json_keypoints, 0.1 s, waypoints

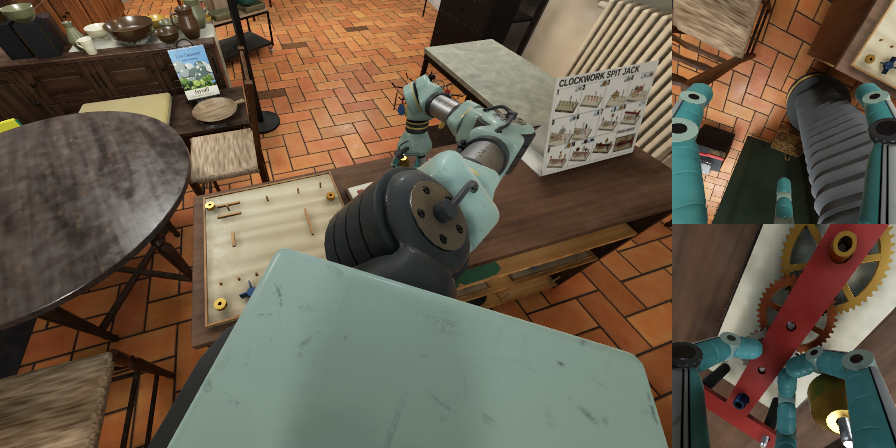R 30 -730 73, -14 19 -97, 62 -75 -24, 19, tips 0 -31 135, 5 8 128, -8 8 127. L 488 56 375, 0 0 -100, 0 -100 0, 142, tips 0 82 147, 71 -41 147, -71 -41 147. Base. Head -71 53. Camera 48 -74 657, 19 -57 -80, -95 -33 0
{"right": {"points": [47.7, -752.5, 189.1, 18.5, -715.4, 77.1, 42.5, -744.2, 68.0], "thumb": [0.0, -31.1, 134.7], "index": [5.3, 8.0, 127.5], "middle": [-7.8, 8.0, 126.9]}, "left": {"points": [487.8, 55.8, 494.7, 487.7, -25.0, 374.6, 487.5, 137.1, 374.9], "thumb": [0.0, 82.0, 146.6], "index": [71.1, -41.0, 146.5], "middle": [-71.1, -41.1, 146.5]}, "base": [0.0, 0.0, 0.000], "head": [-1.239, 0.925]}

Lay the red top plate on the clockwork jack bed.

{"right": {"points": [47.8, -752.4, 185.1, 22.7, -720.4, 71.5, 38.2, -739.0, 65.6], "thumb": [0.0, -12.0, 122.3], "index": [-4.5, -2.5, 117.7], "middle": [1.3, -0.6, 119.0]}, "left": {"points": [487.5, 56.4, 494.7, 487.5, -24.6, 374.7, 487.3, 137.5, 374.8]}, "head": [-1.233, 0.924]}
